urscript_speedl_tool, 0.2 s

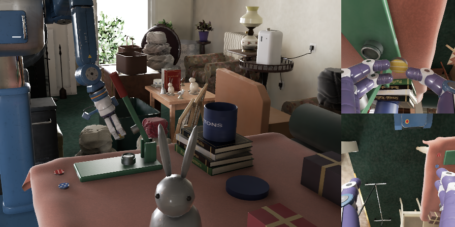R -672 70 1094, 0 100 0, 92 0 39, 126, tips 0 -75 146, 12 74 147, -12 74 147. L -160 484 1305, 45 89 0, -14 8 99, 21, tips 0 20 129, 12 -20 131, -12 -15 130. Camera 572, 0 29 96, 100 -1 0

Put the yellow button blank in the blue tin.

speedl(in_tool([0.000, 0.000, 0.000, 0.00, 0.00, 0.00]), a=5) # right
rq_move(0) # right
set_thumb([0.000, 0.000, 0.000]) # right
set_index([0.000, 0.000, 0.000]) # right
set_middle([0.000, 0.000, 0.000]) # right
speedl(in_tool([-0.139, 0.148, -0.087, -0.02, -0.06, 0.36]), a=5) # left
rq_move(244) # left
set_thumb([0.000, 0.000, 0.000]) # left
set_index([0.000, 0.000, 0.000]) # left
set_middle([0.000, 0.000, 0.000]) # left
